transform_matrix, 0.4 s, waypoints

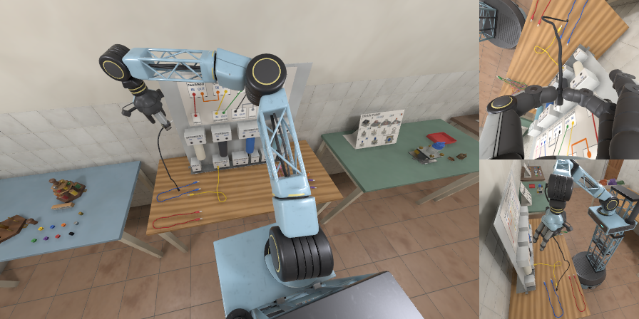R 680 347 1427, 7 -17 -98, 90 43 -1, 7, tips 0 -15 158, 30 93 177, 0 15 160, -30 94 177. Base. Head -16 50. Camera 14 182 1892, 62 -18 -77, -28 -96 0
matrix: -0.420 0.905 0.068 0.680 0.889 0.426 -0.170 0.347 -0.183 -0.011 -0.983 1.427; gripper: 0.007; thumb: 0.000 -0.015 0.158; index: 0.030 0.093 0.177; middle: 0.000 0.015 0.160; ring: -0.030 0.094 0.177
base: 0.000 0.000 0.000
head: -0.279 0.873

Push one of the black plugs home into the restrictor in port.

matrix: -0.524 0.847 0.088 0.654 0.832 0.531 -0.158 0.323 -0.181 -0.009 -0.983 1.427; gripper: 0.000; thumb: 0.000 -0.007 0.153; index: 0.030 0.094 0.176; middle: 0.000 0.000 0.151; ring: -0.030 0.094 0.176
